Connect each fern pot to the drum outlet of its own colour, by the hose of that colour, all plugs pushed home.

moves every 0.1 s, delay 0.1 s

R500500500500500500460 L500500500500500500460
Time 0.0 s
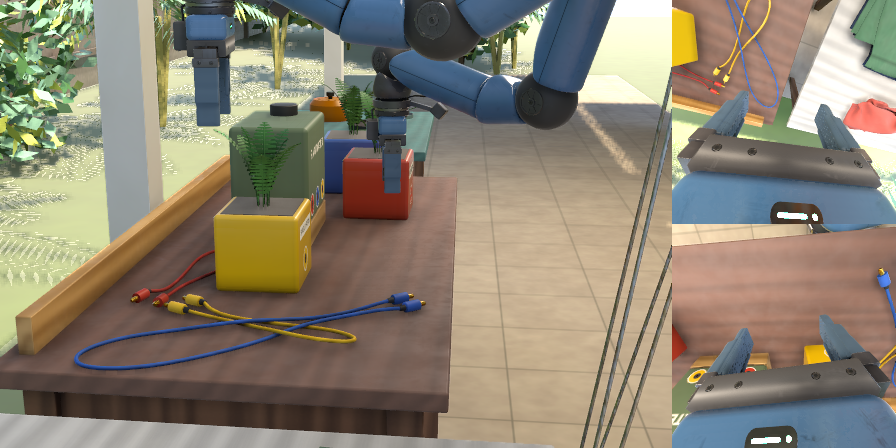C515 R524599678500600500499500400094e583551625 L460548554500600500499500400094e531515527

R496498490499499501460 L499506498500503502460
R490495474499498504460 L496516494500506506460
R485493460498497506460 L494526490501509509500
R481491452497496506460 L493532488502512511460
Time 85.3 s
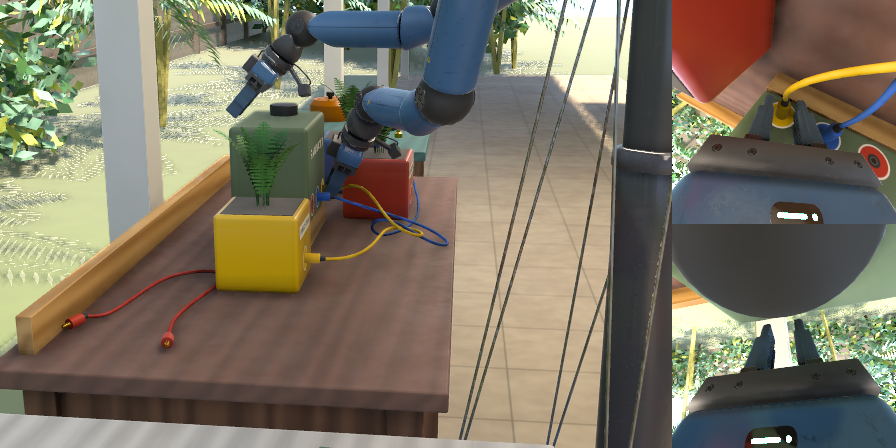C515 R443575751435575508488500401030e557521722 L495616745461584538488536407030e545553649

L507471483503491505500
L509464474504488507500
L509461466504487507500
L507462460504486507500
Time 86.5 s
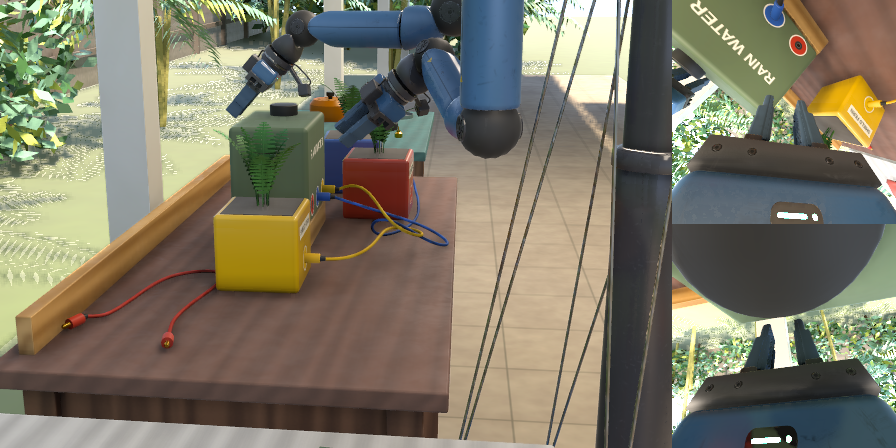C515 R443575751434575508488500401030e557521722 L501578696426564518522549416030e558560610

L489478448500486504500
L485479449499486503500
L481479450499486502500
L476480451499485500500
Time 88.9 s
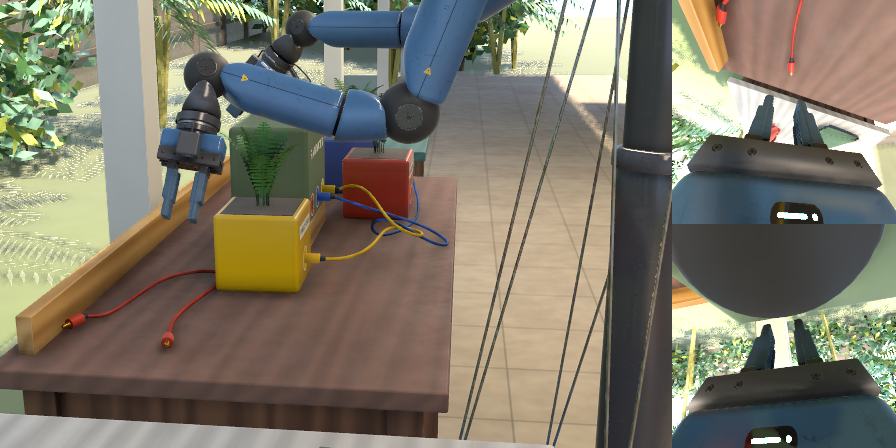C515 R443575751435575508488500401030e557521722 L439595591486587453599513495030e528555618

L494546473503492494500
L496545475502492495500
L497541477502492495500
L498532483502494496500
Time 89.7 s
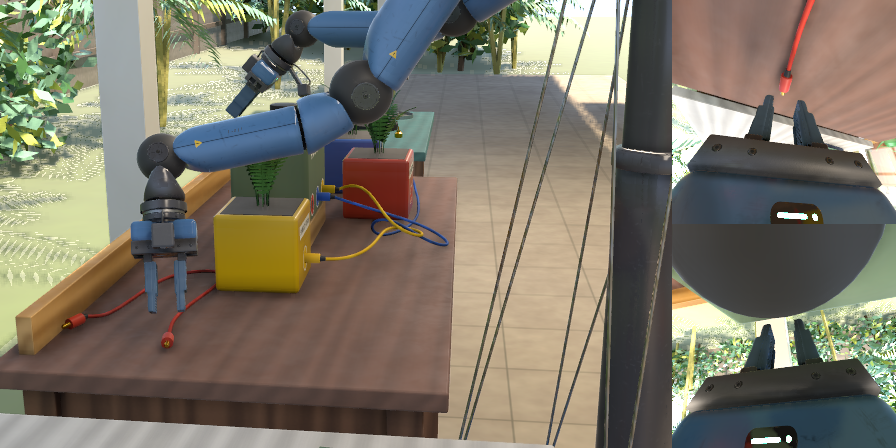C515 R443575751435575508488500401030e557521722 L437623576506590457599500513030e509546611

hold
hold
L500500500
L500502500499500500500
L499512501496500500500
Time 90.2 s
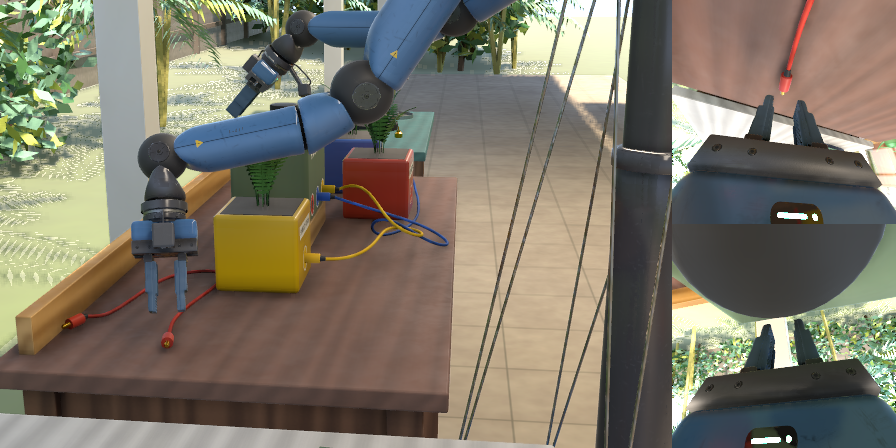C515 R443575751435575508488500401030e557521722 L437623576506590457599500513030e509547611

L498522502494500500500
L499525502495500499500
L500522501
L500513501
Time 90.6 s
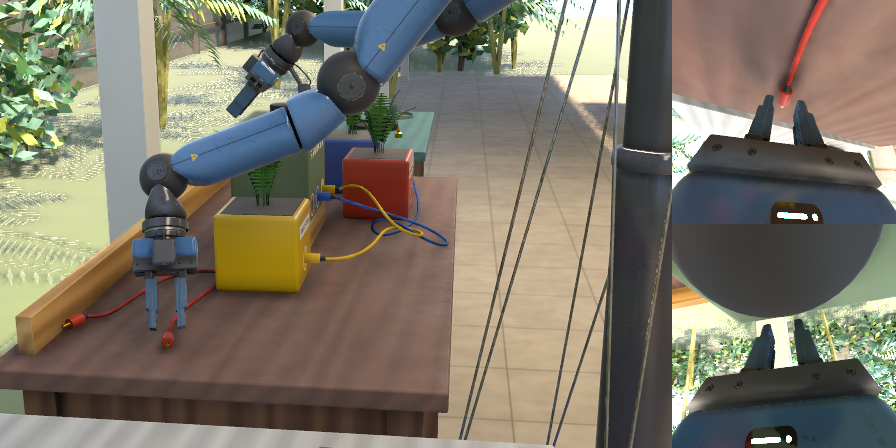C515 R443575751434575508488500401030e557521722 L436631576507587451599500513030e502542612

hold
L500500500
L501500500501500501470
hold
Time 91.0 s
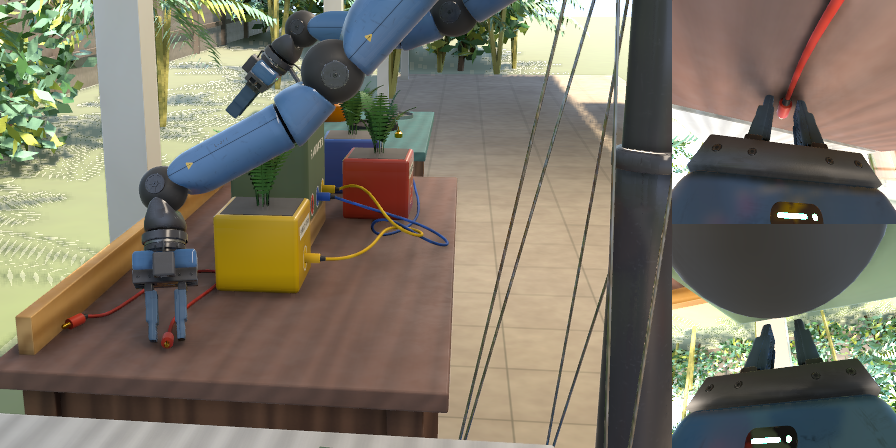C515 R443575751435575508488500401030e557521722 L436634577507587450599500513030e498538612

L501500500500500500500
hold
hold
hold
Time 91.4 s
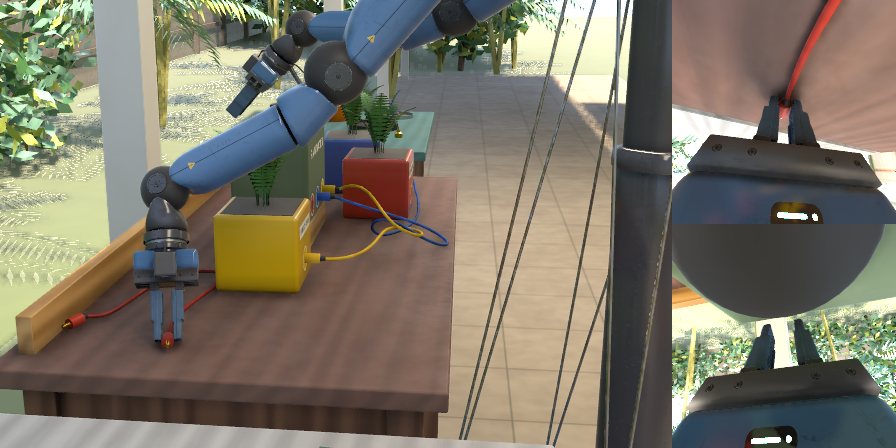C515 R443575751435575508488500401030e557521722 L436634577506587451599500513017e499539611

hold
hold
R500493493 L502488496500503498500
R500487485501501500500 L504477492501505497500
R499483477501502500500 L508470488501507496500
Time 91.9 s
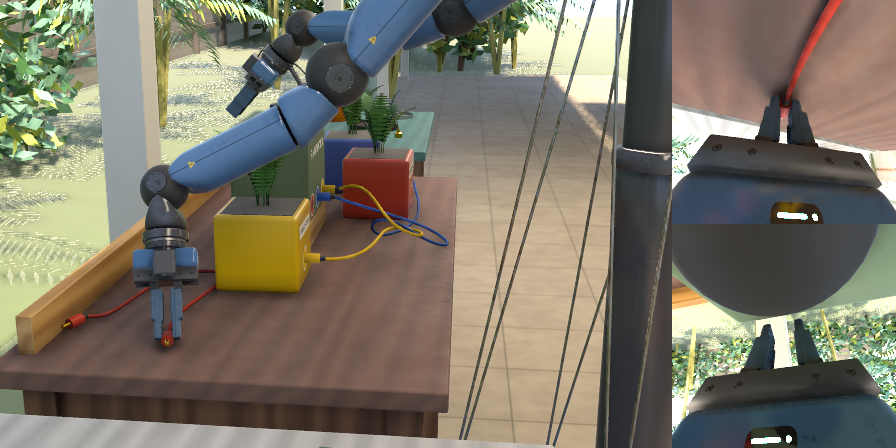C515 R443574750435575508488500401030e557522721 L436632576506587451599499511016e502541611

R498481468502502500500 L512464481501511494500
R496483460 L515461476501515491500
R494495455 L516463473501516490500
R493506456 L515465473500517490500
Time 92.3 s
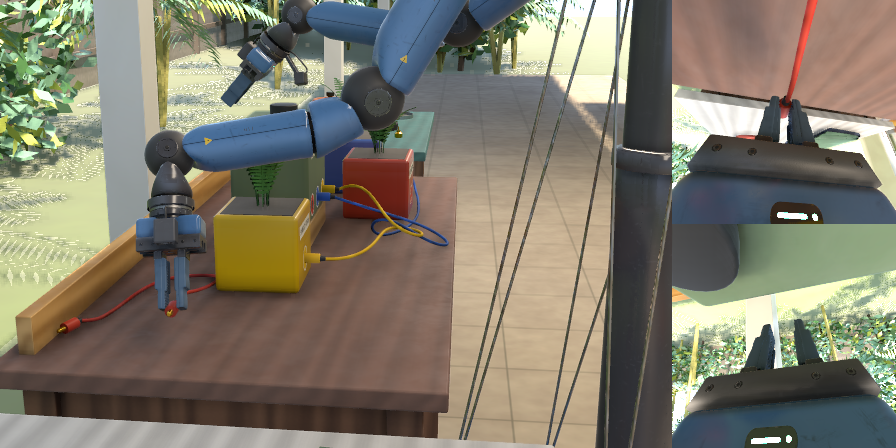C515 R442567737435575511485502401030e558526713 L441618569506587452599491495016e515549610

R494516461499499501500 L515467474499517490500
R496519469498498501500 L516467476498516490500
R498516478 L518466478498516490500
R500510486499499500500 L520466480498516490500
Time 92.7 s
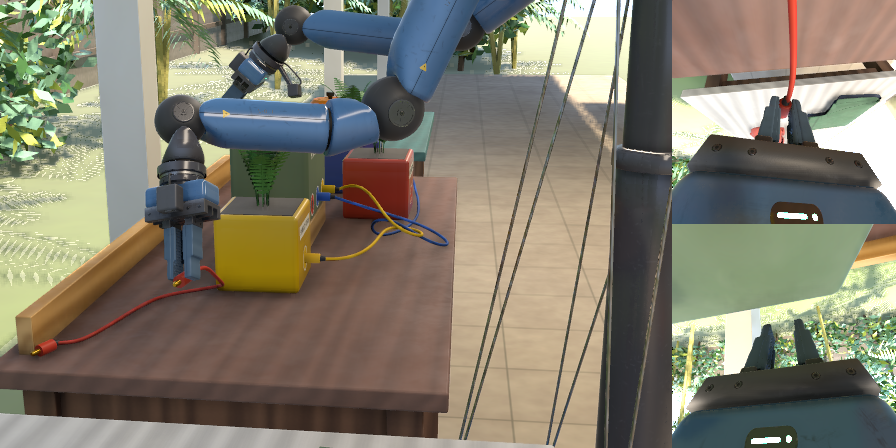C515 R439572720434575510487501401030e558527706 L448603558506586450593476470016e522553607

R501504494499499500500 L521465482497517491500
L523464485497517491500
L525463489497516491500
L527462492497516491500
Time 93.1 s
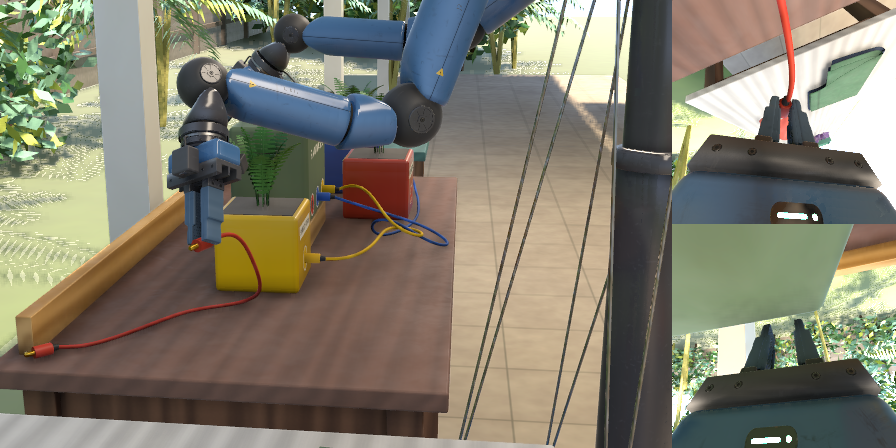C515 R439575716434575508488500401030e558527704 L457587550504584446578463449016e528555607

L530462496496517491500
L532461500495517491500
L533460504495516492500
L533462509495516493500
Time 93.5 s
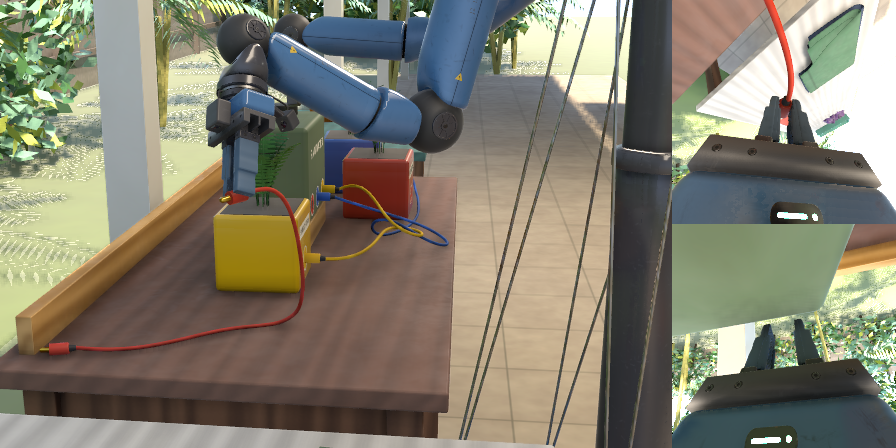C515 R439575716434575508488500401030e558527704 L470570548500580441557451434016e537558609

L531467515495517493500
L526474523495517493500
L519485533495517494500
R500500500 L510497542495516495500
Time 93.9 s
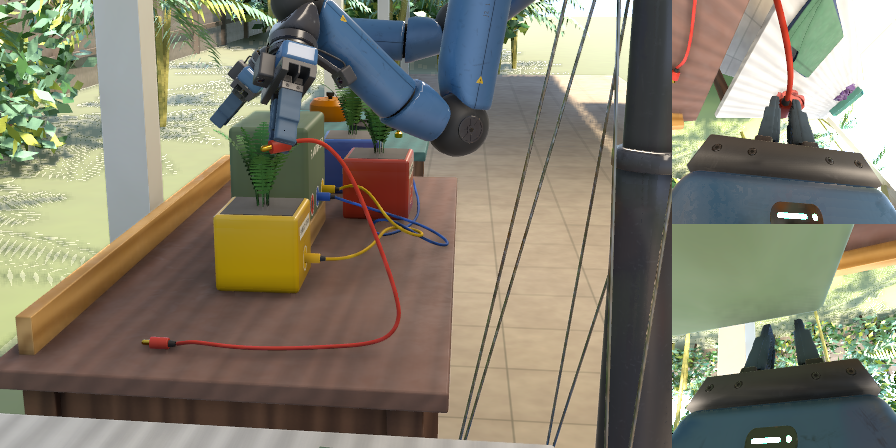C515 R439575716434575508488500401030e558527704 L483556555492576436534441426016e548560613

L500510547496514497500
L494520550499512498500
L494526550501510498500
L496528550503508499500
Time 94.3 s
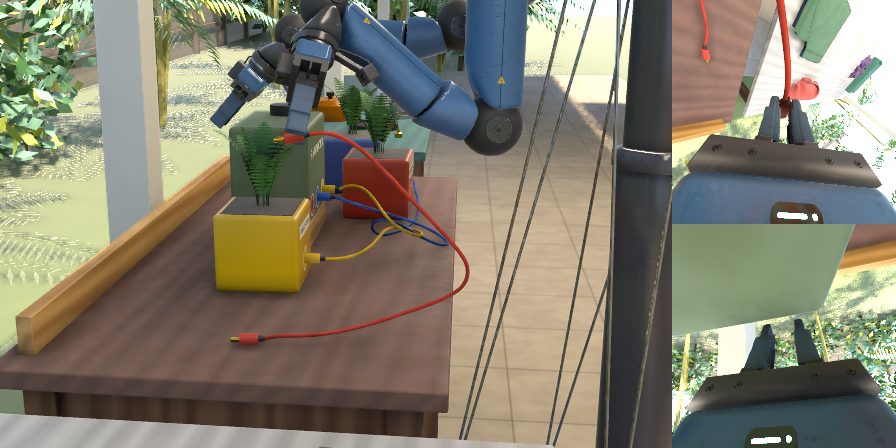C515 R439575716434575508488500401030e558527704 L485558575482573434515436425016e561560617

L500529550505508500500
L504529550507508500500
L509530550508507500500
L513529550509507500500
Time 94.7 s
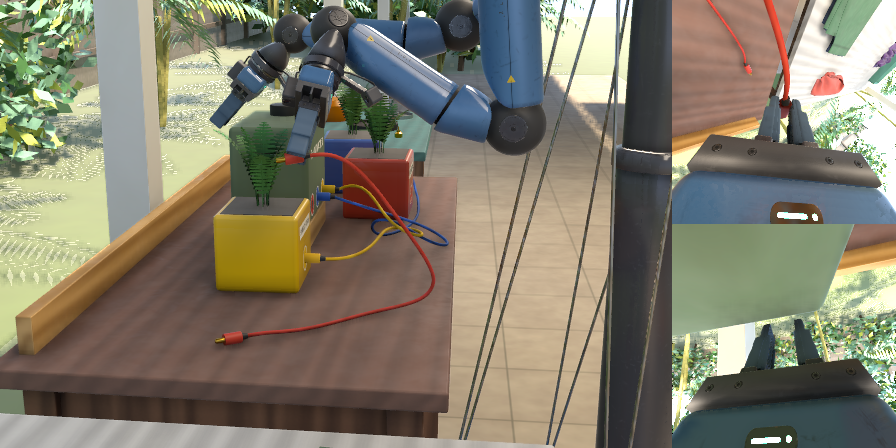C515 R439575716434575508488500401030e558527704 L484570596475577441505440420016e570559613

L515529550511507500500
L517529550512507500500
L520528549513506500500
L520527549513505500500
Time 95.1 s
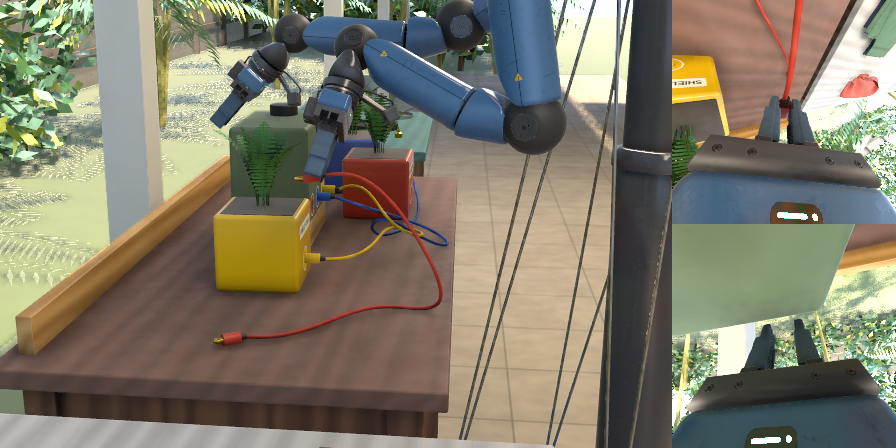C515 R439575716434575508488500401030e558527704 L491582617469584455496452413016e575558606

L519527551514505499500
L516526553515505499500
L513525554516504500500
L510524556517503500500
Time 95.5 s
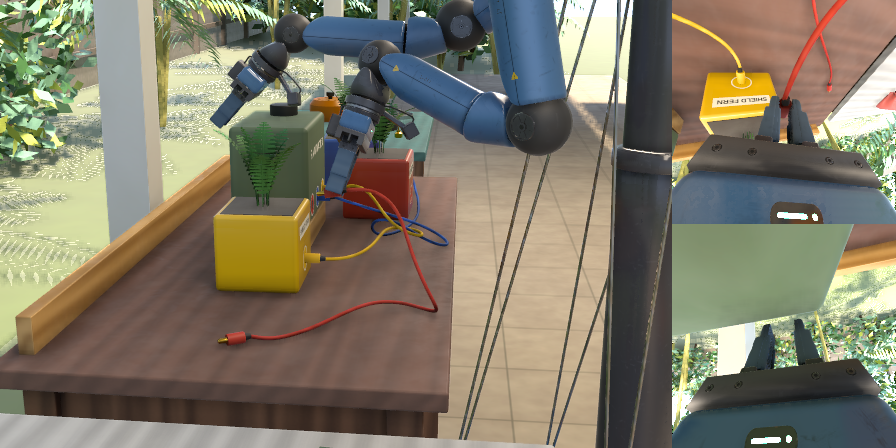C515 R439575716434575508488500401030e558527704 L499593639466591475489469405016e575557600

L506522557518502500500
L502520558519501501500
L498518559519501501500
L496515557519500501500
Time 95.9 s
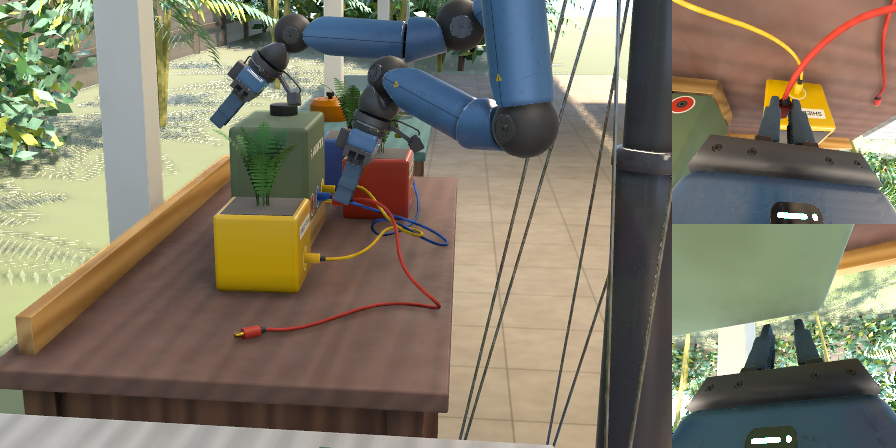C515 R439575716434575508488500401030e558527704 L501603663464593499486494401016e570558600

L493512551517498502500
L491509544515497502500
L491507536513498502500
L494505527510498501500
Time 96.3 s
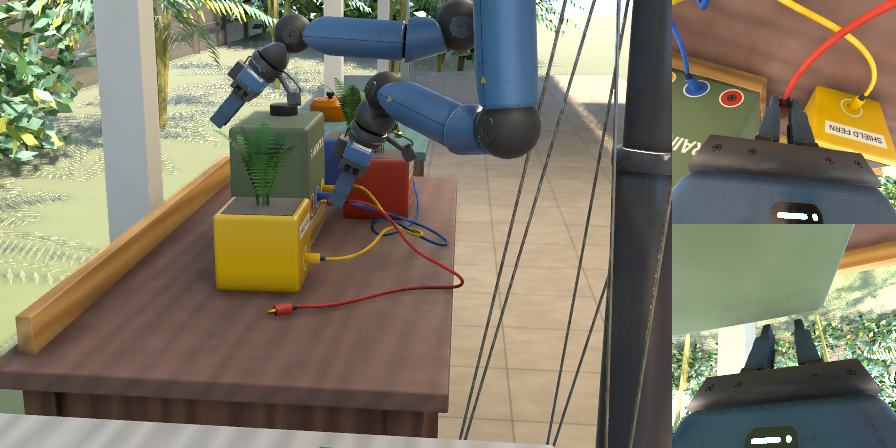C515 R439575716434575508488500401030e558527704 L498608685461590521487517402016e564559606

L497503514
L499501504502500500500
hold
hold
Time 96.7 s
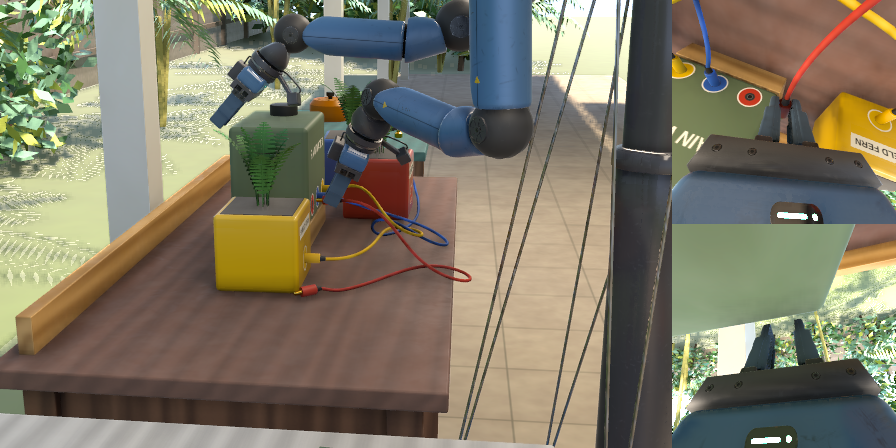C515 R439575716434575508488500401030e558527704 L496609692459587528488525404016e563560608

hold
L507505512
L512509525
L509511533500500501500
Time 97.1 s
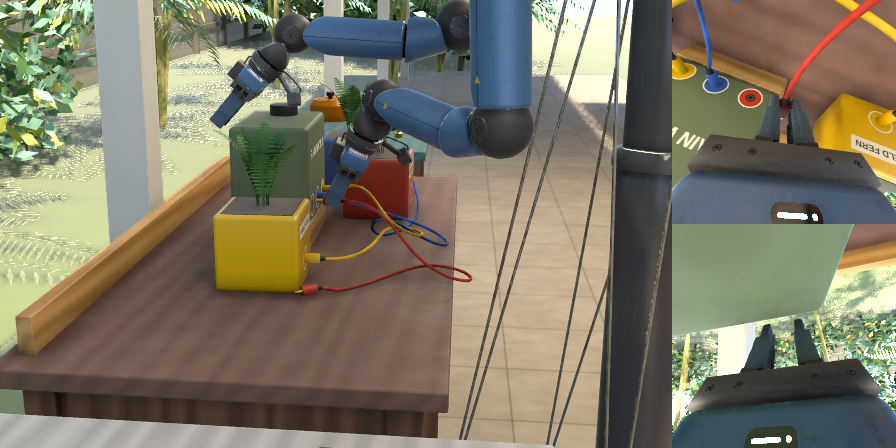C515 R439575716434575508488500401030e558527704 L497610694459587528488526404016e562560609

L502512533
L494510526
L490506518
L492502509
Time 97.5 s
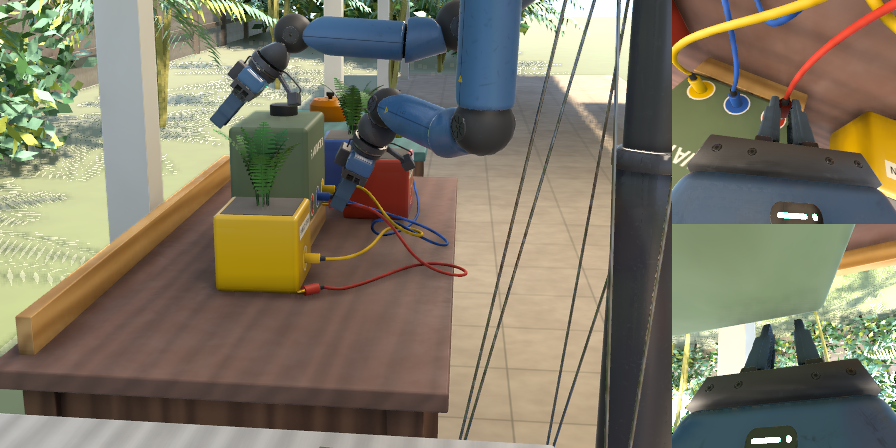C515 R439575716434575508488500401030e558527704 L498615707458586528488525404016e556560618

hold
hold
hold
L500500500500499500500
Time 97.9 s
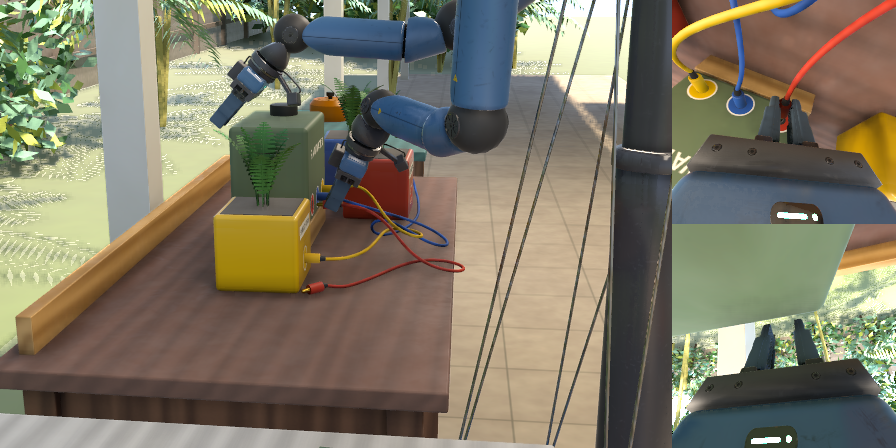C515 R439575716434575508488500401030e558527704 L496616709458586528488526404016e555560621

hold
L499500501
R501501500 L495499501
R503502499 L492499501
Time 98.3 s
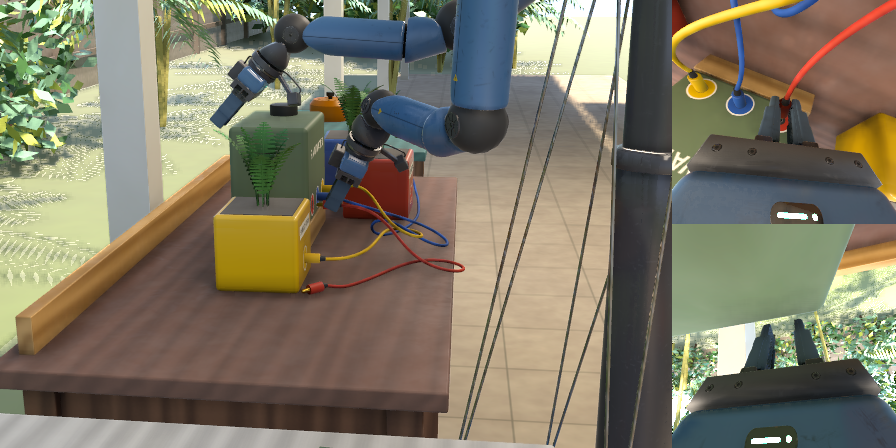C515 R439575716434575508488500401030e558527704 L495616709458586528489525404016e555560621

R504503499 L492499501
R505505500 L493500501500500501500
R506508500500500498500 L492499501
R506511500500500497500 L490498502501500502500
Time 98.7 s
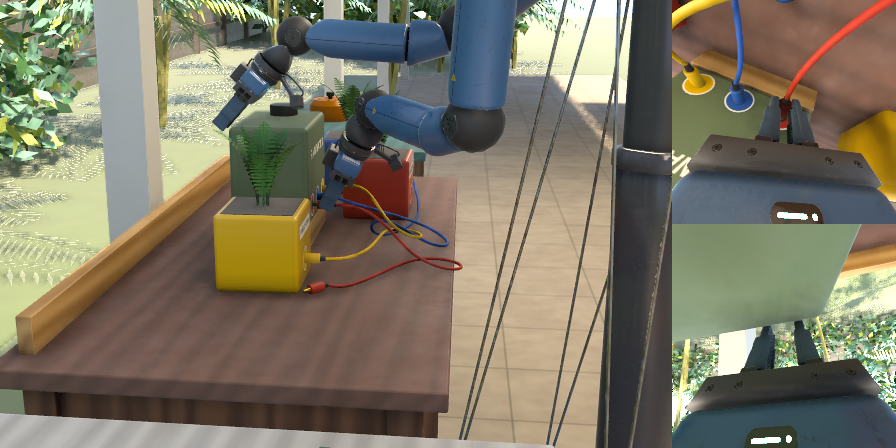C515 R441576716434575508488500401030e559529704 L493616710458587528488525404016e554560623

R507513499499500496500 L488498503501499503500
R510518499499500495500 L487497503501499504500
R512521499499500495500 L485497504501499504500
R514525499499500494500 L482496504502498505500
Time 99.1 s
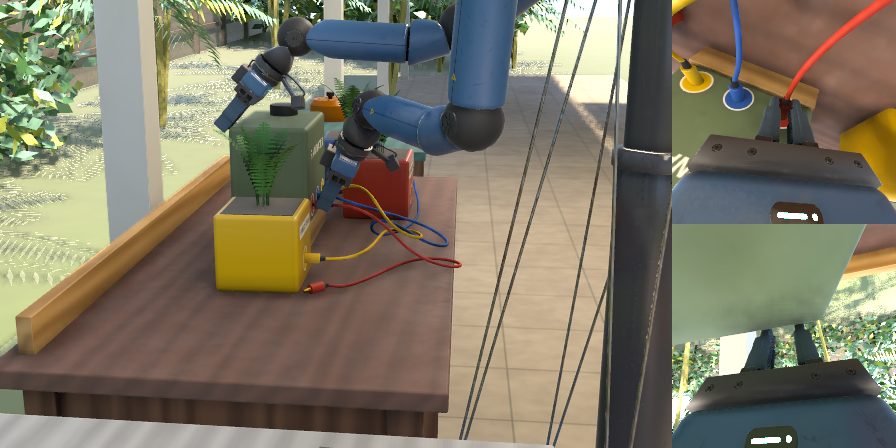C515 R441577716435575508488500401030e559528704 L491616710458586528488525404016e553560623

R516529499499500492500 L479496505
R517531498 L479496505501498506500
R517531498499500492500 L481495505
hold
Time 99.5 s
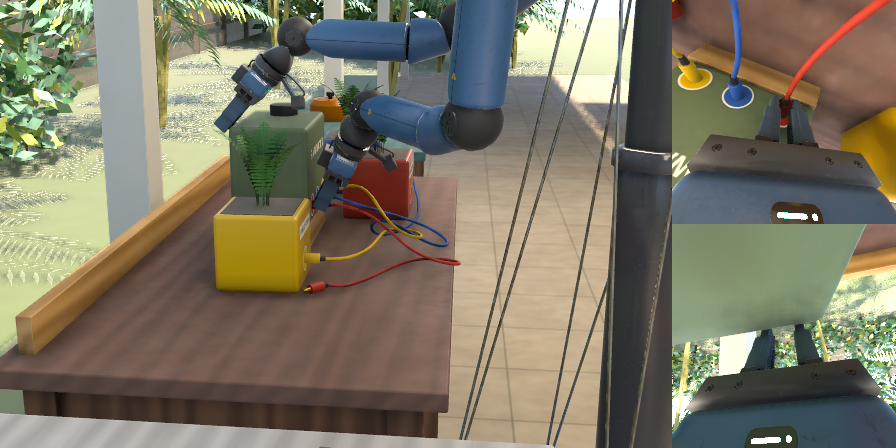C515 R441577716435575508488500401030e558527704 L490616710458586528488526404016e553560624

hold
R508516499499500496500 L487497504501499504500
R501503500500500499500 L492498502501499502500
R496496501 L496499501500499501500
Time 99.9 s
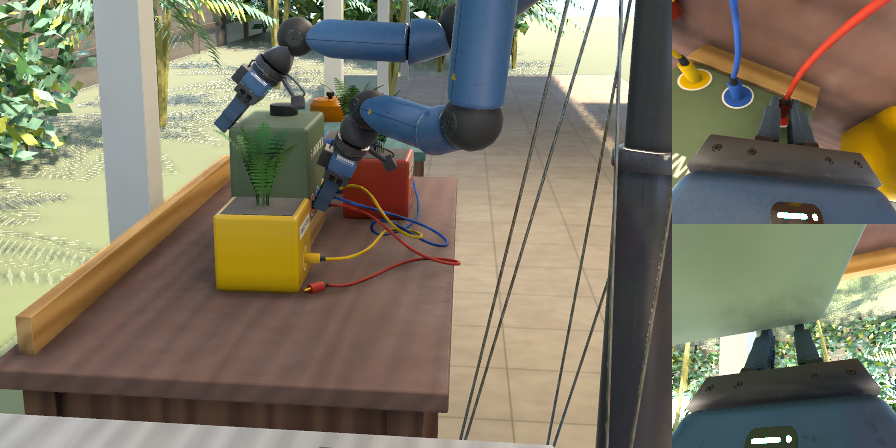C515 R441577716435575508488500401030e558528704 L490616710458586528488525404016e553560624

R492493501 L500500500500500500500
R493493501500500500500 L501501499500500499500
hold
R500499500 L501501499
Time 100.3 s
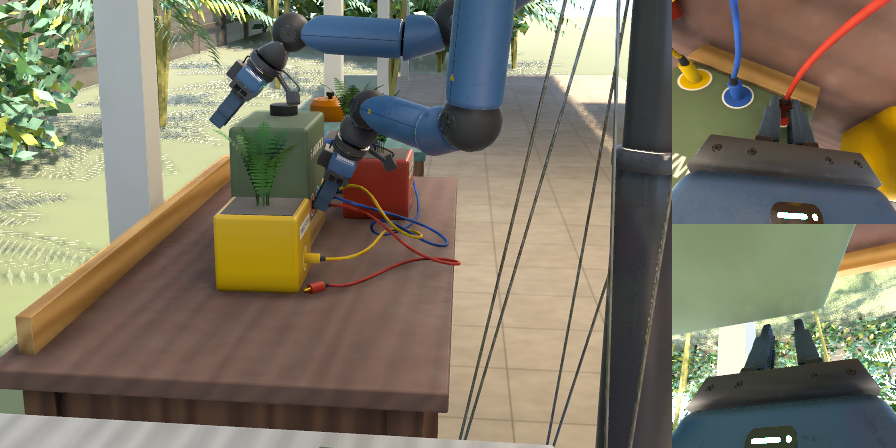C515 R439575717435576508488500401030e557526705 L490616710458587528488525404016e553560624

hold
hold
hold
R499500499
hold
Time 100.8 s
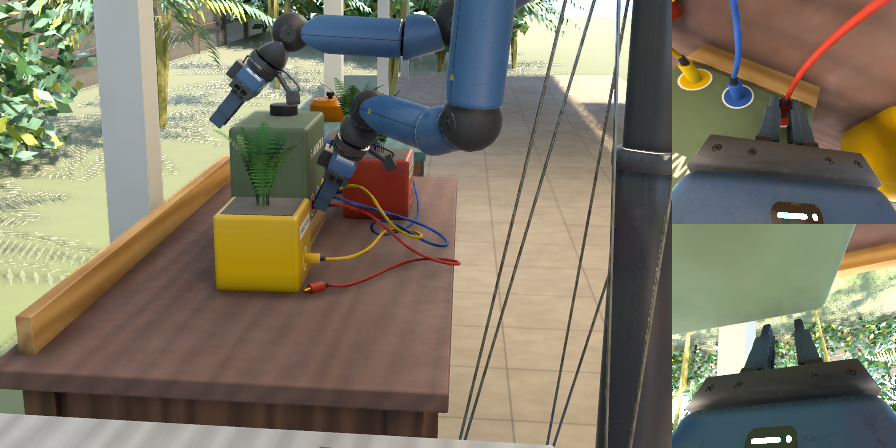C515 R439575717435576508488500401030e557526705 L490616710458587528488525404016e553560624

R500500499
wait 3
L501501499500500500515
hold
hold
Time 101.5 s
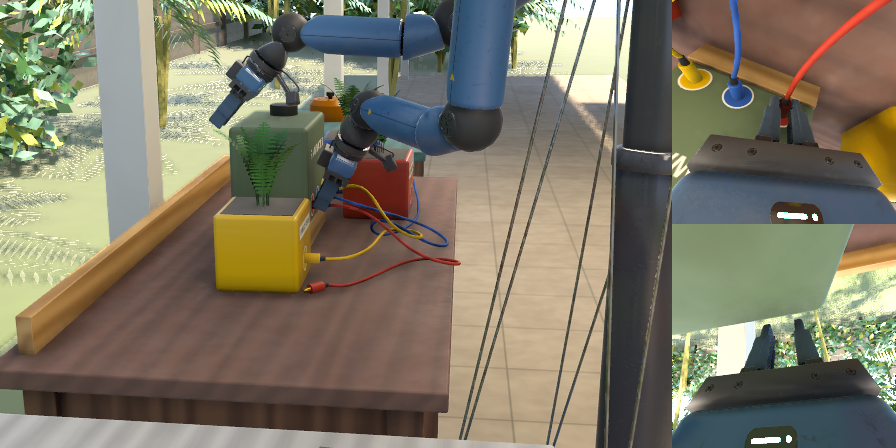C515 R439575716435576508488500401030e556525704 L490616710458586528488526404016e553560624

hold
hold
hold
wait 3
L505485495503499500500
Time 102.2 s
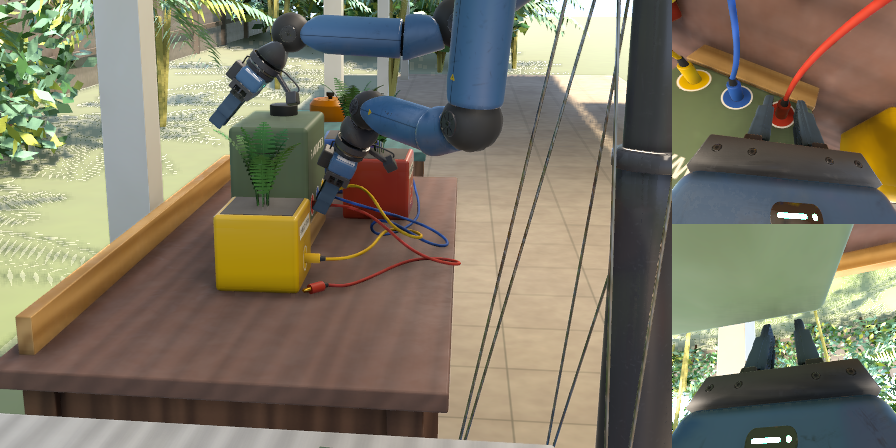C515 R439575716435576508488500401030e556525704 L490616710458587528488525404031e553560624

L510470489506499500500
L510460483508499500500
L507455478509498500500
L504453475509498500500
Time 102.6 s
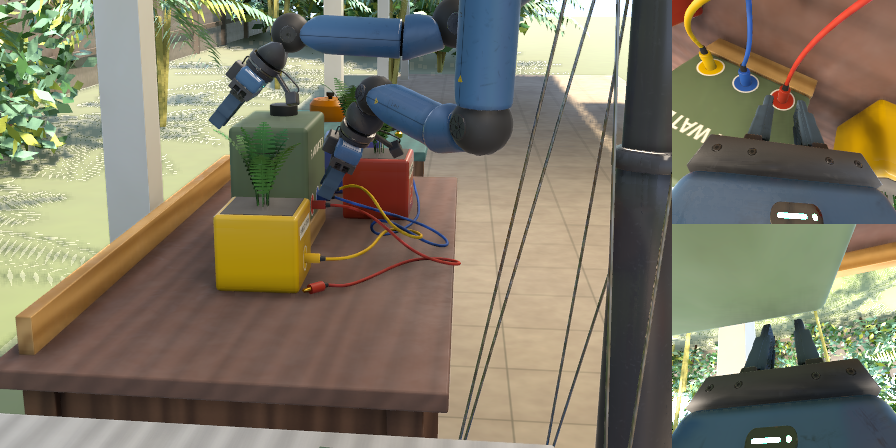C515 R439575717435576508488500401030e556525704 L493605706458584534489533406031e557560616

R502498500 L500454474509499500500
R511487499500500499500 L497455473509499500500
R522476497501499498500 L495455472508499500500
R536474494502498496500 L491455472507498500500
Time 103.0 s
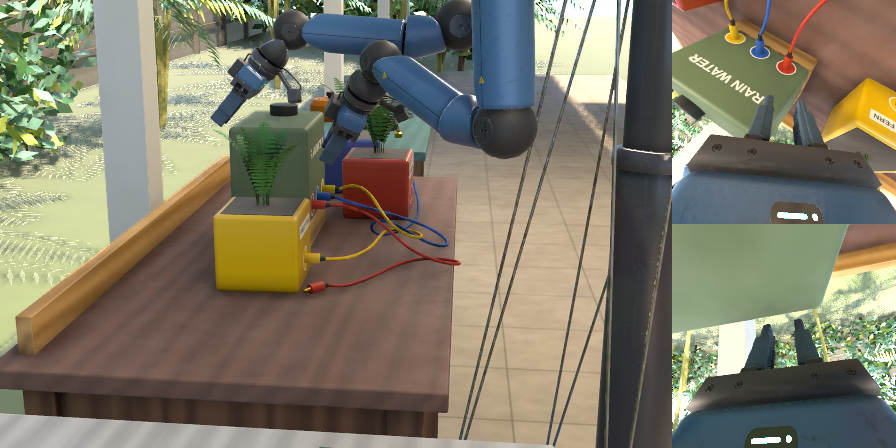C515 R441572716435576508488500401030e558528704 L494585694458579545492546411031e565559606

R547477492502498496500 L486457472506497500500
R553485491502498497500 L477461474504496499500
R555494490503498497500 L468466476501495497500
R554502490503498498500 L460473481499494496500
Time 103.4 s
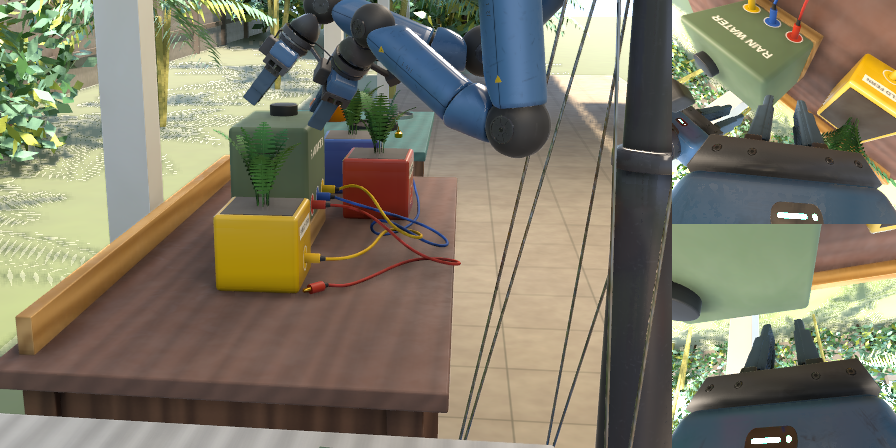C515 R460563713439578508491504400030e571541702 L487566682456575550495554416031e568559608

R553508490503497499500 L453479484497492496500
R552514488504496499500 L449485488494491494500
R549520485504495499500 L449489491493491493500
R541531484504494498500 L449493493493491493500
